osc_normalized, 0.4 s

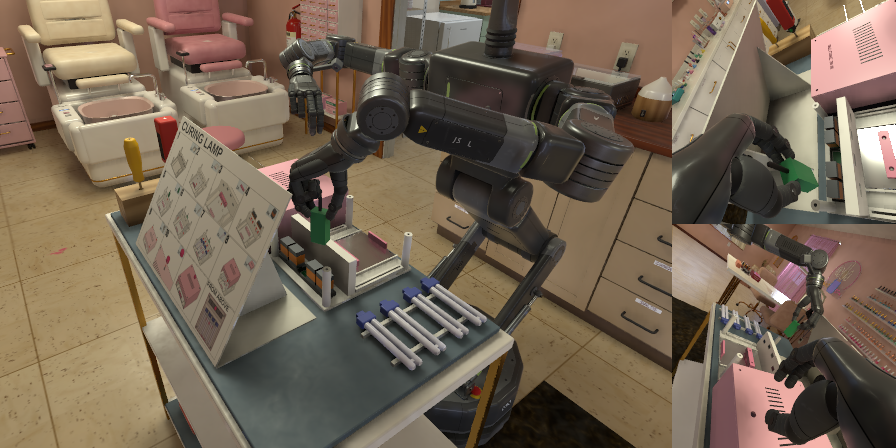R 374 -236 204, 19 38 -91, 40 81 42, 33, tips 15 23 124, 24 71 126, 6 71 125, -10 40 66, -21 39 60. L 595 88 203, 0 1 -100, -45 90 1, 22, tips 15 -28 124, 24 -66 125, 7 -66 125, -10 -43 56, -22 -42 51. Base. Camera 979 609 577, -53 -66 -53, -79 62 2

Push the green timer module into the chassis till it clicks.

[0.000, 0.000, 0.000, 0.000, 0.000, 0.000, 0.32, 0.000, 0.000, 0.000, 0.000, 0.000, 0.000, 0.000, 0.000, 0.000, 0.000, 0.000, 0.000, 0.000, 0.000, 0.000, -0.038, -0.306, -0.301, -0.001, -0.003, -0.615, 0.84, 0.000, 0.000, 0.000, 0.000, 0.000, 0.000, 0.000, 0.000, 0.000, 0.000, 0.000, 0.000, 0.000, 0.000, 0.000, 0.000, 0.000, 0.000]
